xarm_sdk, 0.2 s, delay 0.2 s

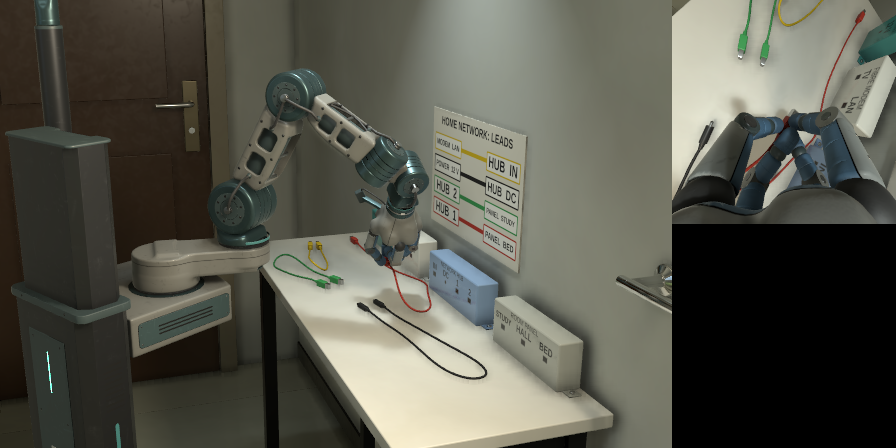R 442 -293 88, 33 42 -85, 79 -61 0, 10, tips 0 -14 159, 22 0 157, 0 15 160, 12 0 137. Base. Camera -942 -1349 666, 72 63 -28, 66 -75 0
arm.set_servo_cartesian([442.4, -292.7, 87.7, 179.9, -32.1, 52.1])
arm.set_gripper_position(53)
arm.move_thumb(0.0, -14.2, 158.6)
arm.move_index(21.8, 0.0, 157.4)
arm.move_middle(0.0, 14.9, 160.3)
arm.move_ring(11.6, 0.0, 137.4)
base.move(0.0, 0.0, 0.0)

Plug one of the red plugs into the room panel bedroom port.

arm.set_servo_cartesian([399.6, -363.3, 87.9, 180.0, -32.6, 43.7])
arm.set_gripper_position(0)
arm.move_thumb(0.0, -5.0, 154.4)
arm.move_index(20.9, 0.0, 158.1)
arm.move_middle(0.0, 3.0, 154.6)
arm.move_ring(11.7, 0.0, 137.5)
base.move(0.2, 0.0, 0.0)
